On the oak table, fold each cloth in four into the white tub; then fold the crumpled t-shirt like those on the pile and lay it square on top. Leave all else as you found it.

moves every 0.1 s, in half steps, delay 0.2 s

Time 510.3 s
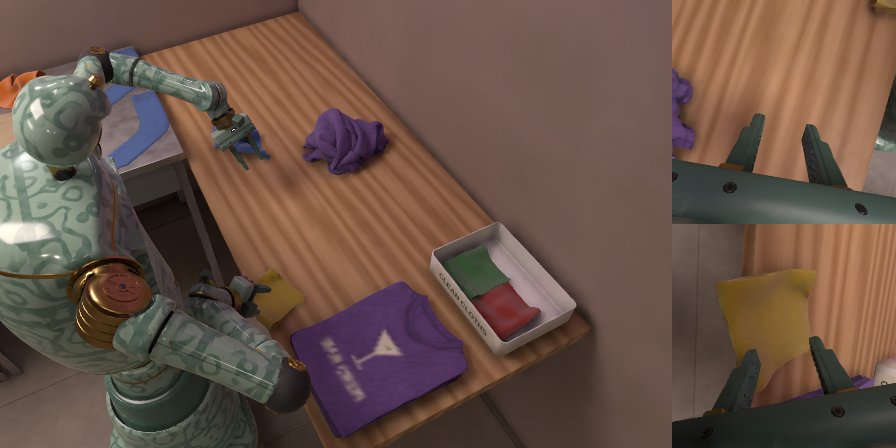C550 R445783428538577551548436560052e472724348 L435761527544585472420523445040e341694550

R462510456525498478500
R464514460525496478500e450532450
R477526477520496482500
R490542493514498488503
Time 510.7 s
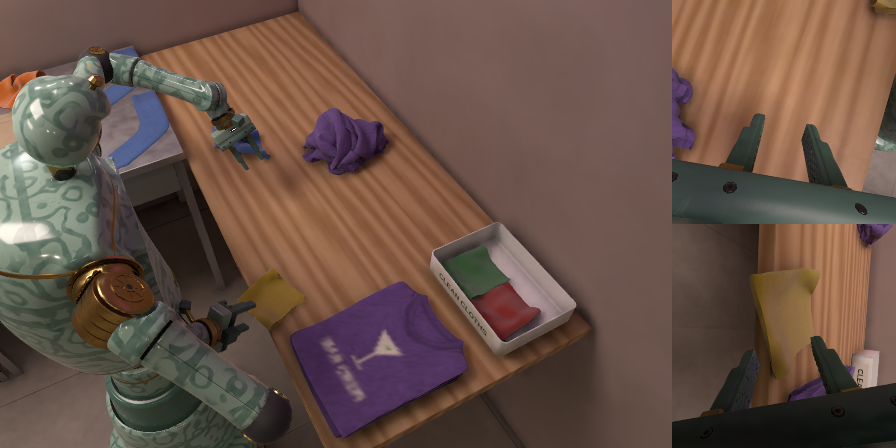C550 R437785418549557566534418545055e463731337 L435761527544585472420523445040e341694550

R498550506510500492500
R500546507509500494500
R499528504
hold
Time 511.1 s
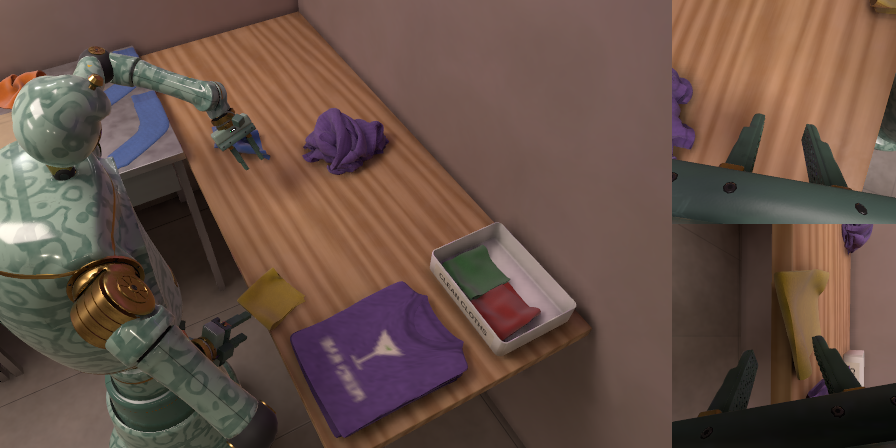C550 R434794417553545572527411537058e456738335 L435761527544585472420523445040e341694550

R500500500
hold
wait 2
R506500512
R514498525
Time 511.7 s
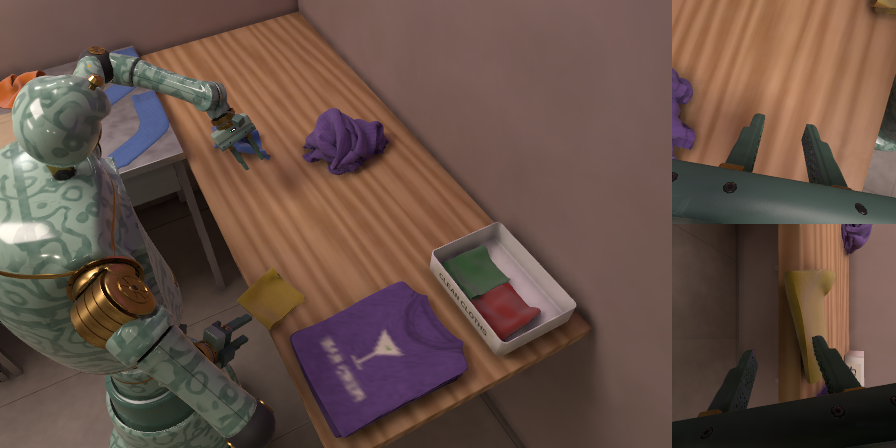C550 R434797417553544572526410536058e455739336 L435761527544585472420523445040e341694550

R517498531
R517496531
R517496531e512502525
R516496533e512500528
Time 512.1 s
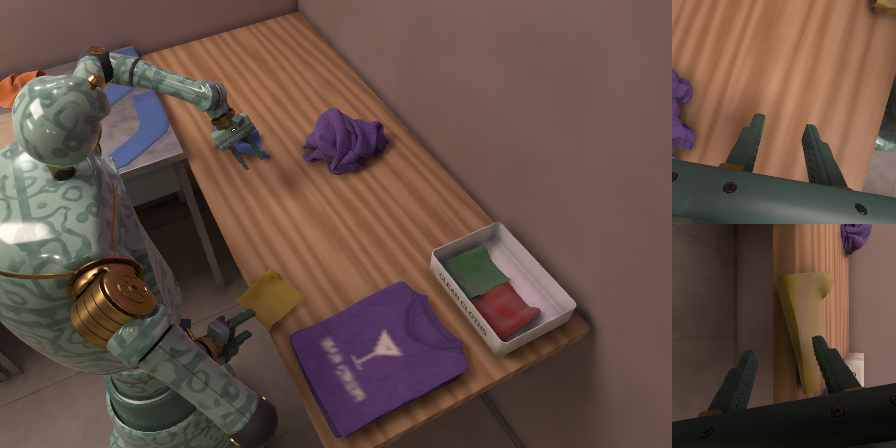C550 R436796421553544572526410536058e456740338 L435761526544585472420523445040e341694550

R517498531e510500524
R515496528500500500476e508500520
R505492513
R496488499502500501465
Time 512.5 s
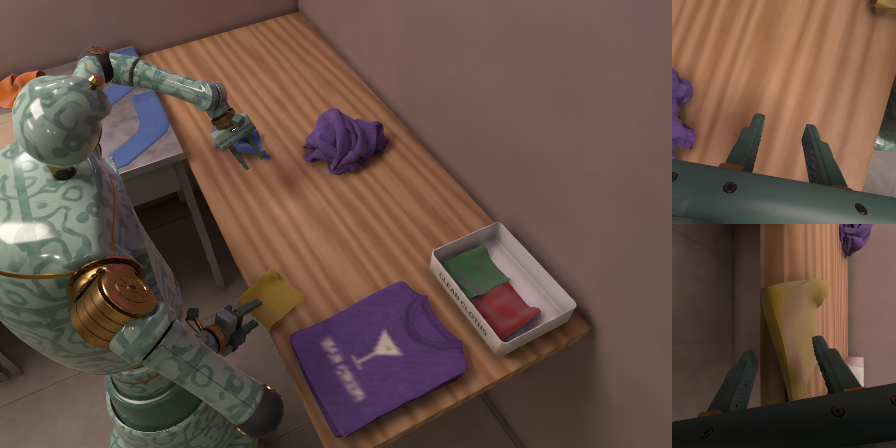C550 R440796428553544572526410536058e458740343 L435761527544585472420523445040e341694550

R495488494
R499494494501500498485
R496506492
R496508492
